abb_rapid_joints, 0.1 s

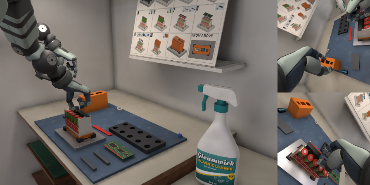R joints 142 -9 55 108 49 -2 22, 459 53 103, 0 0 -100, 100 5 0, 0, tips 15 31 91, 16 48 92, 6 37 62, -8 34 55. L joints 161 16 -17 106 -24 -27 -41, 510 278 179, 0 0 -100, -83 56 0, 16, tips 13 -19 105, 13 -60 106, 5 -37 62, -8 -34 55. Torso joints 710. Base. Camera 192 -672 378, 55 79 -28, 81 -58 -2
T_ROB_R: MoveAbsJ [142.0,-9.5,55.4,108.4,49.0,-2.5,22.3], vmax, fine, tool0;
T_ROB_R: g_MoveTo 0.0;
T_ROB_R: Set_thumb [14.7,31.1,90.7];
T_ROB_R: Set_index [15.7,47.6,91.6];
T_ROB_R: Set_middle [5.6,36.6,62.4];
T_ROB_R: Set_ring [-8.3,33.7,55.4];
T_ROB_L: MoveAbsJ [160.9,16.1,-16.8,105.8,-24.1,-26.9,-41.4], vmax, fine, tool0;
T_ROB_L: g_MoveTo 16.4;
T_ROB_L: Set_thumb [12.8,-19.5,105.0];
T_ROB_L: Set_index [12.7,-60.2,105.6];
T_ROB_L: Set_middle [5.3,-36.7,62.4];
T_ROB_L: Set_ring [-8.3,-33.5,55.1];
Set_torso [710.2];
Set_base [0.0,0.0,0.0];

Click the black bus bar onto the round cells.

T_ROB_R: MoveAbsJ [141.3,-9.8,55.0,108.6,48.8,-1.6,22.6], vmax, fine, tool0;
T_ROB_R: Set_thumb [14.7,31.9,89.9];
T_ROB_R: Set_index [15.4,47.6,91.0];
T_ROB_R: Set_middle [5.1,36.7,62.5];
T_ROB_R: Set_ring [-8.3,33.4,55.1];
T_ROB_L: MoveAbsJ [160.9,16.2,-16.7,105.8,-24.1,-26.9,-41.3], vmax, fine, tool0;
T_ROB_L: Set_thumb [12.5,-19.0,104.5];
T_ROB_L: Set_index [12.6,-59.9,105.6];
T_ROB_L: Set_middle [5.3,-36.7,62.5];
T_ROB_L: Set_ring [-8.3,-33.5,55.3];
Set_base [-0.1,0.2,0.0];
